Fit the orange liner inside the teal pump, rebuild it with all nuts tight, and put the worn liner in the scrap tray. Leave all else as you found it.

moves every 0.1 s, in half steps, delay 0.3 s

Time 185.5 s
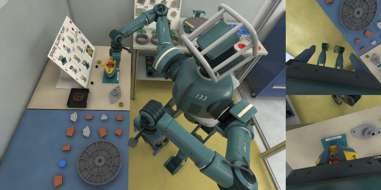C552 R475697461500600500502500400021e536626501 L518665317501600500439501579110e578628277

R500490500
R500470500e506502502
R500464493500500500521e503502502
R499474483500502500500
R498488456500508500500
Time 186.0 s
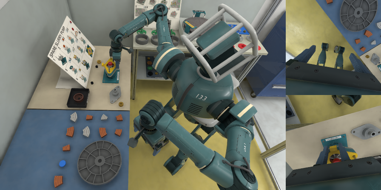C552 R475697461500600500502500400033e536625501 L518665317501600500439501579110e578628277

R497496418500514500500
R498506391500520500500
R496520380500524500500
R496544384500524500500
R498574395500520500500
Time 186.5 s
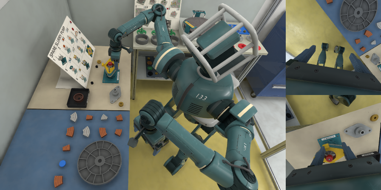C552 R474691451500600500496500400054e530626500 L518665317501600500439501579110e578628277

R499578422497514501500
R499556461
R500532486
R501512496500500500500
hold
